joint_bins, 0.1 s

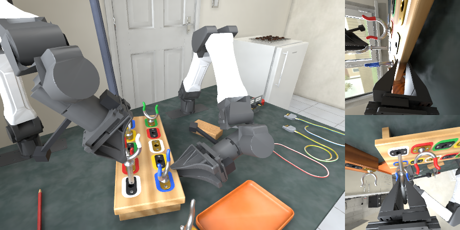R joints 20 10 92 52 55 -49, 406 -99 911, 14 66 -74, -98 21 0, 10. L joints 15 33 105 10 24 29, 407 35 818, -4 -94 -34, 9 34 -94, 24. Camera 743 -172 1191, -76 44 -48, 50 87 1

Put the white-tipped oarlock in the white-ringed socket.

128 129 128 127 129 128 0 128 128 128 128 128 128 46
